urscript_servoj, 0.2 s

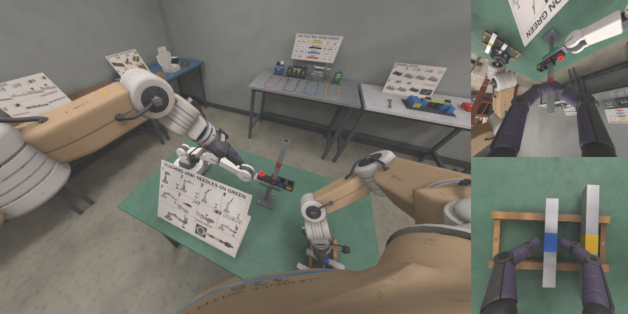R joints 50 44 -119 98 -63 -31 15, 101 -412 30, -30 -30 -91, -70 72 0, 29, tips 0 -23 146, 0 23 147. L joints 92 -13 -81 58 -64 8 -15, 408 -167 396, 1 -60 -80, 100 5 -3, 0, tips 0 8 146, 0 -1 145. Torso joints 730. Base. Camera 91 -32 761, 65 -25 -72, -36 -93 0
servoj([0.8735, 0.7735, -2.0713, 1.7062, -1.1006, -0.5432, 0.2648]) # right
rq_move(197) # right
set_thumb([0.000, -0.023, 0.146]) # right
set_index([0.000, 0.023, 0.147]) # right
servoj([1.6010, -0.2186, -1.4052, 1.0055, -1.1110, 0.1430, -0.2611]) # left
rq_move(255) # left
set_thumb([0.000, 0.008, 0.146]) # left
set_index([0.000, -0.001, 0.145]) # left
set_torso([0.730])
set_base([0.000, 0.000, 0.0000])

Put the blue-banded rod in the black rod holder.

servoj([0.8715, 0.7688, -2.0701, 1.7053, -1.1022, -0.5440, 0.2691]) # right
rq_move(215) # right
set_thumb([0.000, -0.017, 0.146]) # right
set_index([0.000, 0.017, 0.147]) # right
set_thumb([0.000, -0.021, 0.127]) # left
set_index([0.000, 0.036, 0.115]) # left
set_base([0.000, 0.000, 0.0002])
